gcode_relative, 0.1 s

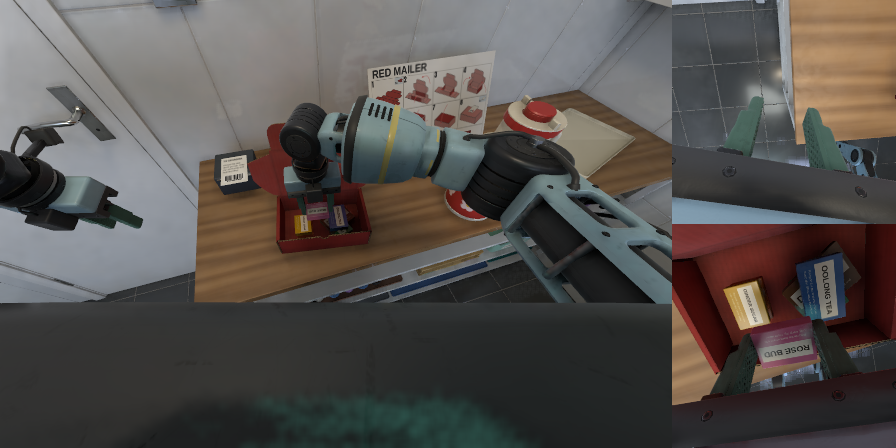R 483 47 116, 1 -2 -100, 14 -99 2, 53. L 385 405 203, 21 0 -98, 1 -100 0, 40. Base. Head 0 57. Camera 154 0 556, 54 0 -84, 0 -100 0

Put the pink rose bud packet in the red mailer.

T1 G91 G1 X2.6 Y10.8 Z-13.4 A0.1 B0.0 C0.3 S47.3
